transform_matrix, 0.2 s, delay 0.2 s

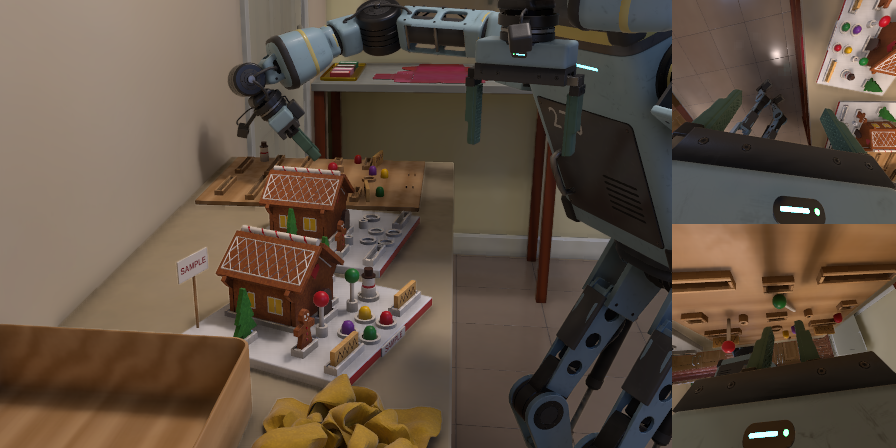R 441 -479 70, -63 14 -76, -21 -98 0, 30. L 401 272 265, 0 0 -100, 64 -77 0, 110. Base. Camera 920 1105 501, -30 -89 -34, -95 32 -1
right matrix: 0.746 -0.210 -0.632 0.441 -0.159 -0.978 0.137 -0.479 -0.646 -0.002 -0.763 0.070; gripper: 0.030
left matrix: 0.769 0.639 0.002 0.401 0.639 -0.769 -0.002 0.272 0.001 0.003 -1.000 0.265; gripper: 0.110
base: 0.000 0.000 0.000

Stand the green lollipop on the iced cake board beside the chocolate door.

right matrix: 0.750 -0.201 -0.630 0.442 -0.160 -0.980 0.122 -0.480 -0.642 0.010 -0.767 0.050
left matrix: 0.769 0.639 0.002 0.401 0.639 -0.769 -0.002 0.271 0.001 0.003 -1.000 0.265
